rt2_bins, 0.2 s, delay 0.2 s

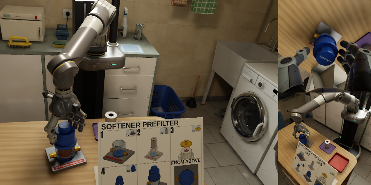R 675 -299 149, 0 0 -100, -56 83 0, 95, tips 0 -61 176, 30 57 178, 0 57 178, -30 57 178. Camera 1481 -435 814, -76 42 -49, 42 90 13

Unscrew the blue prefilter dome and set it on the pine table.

0 128 128 128 128 128 127 119 128 125 128 128 128 128 128 128 128 128 128 128
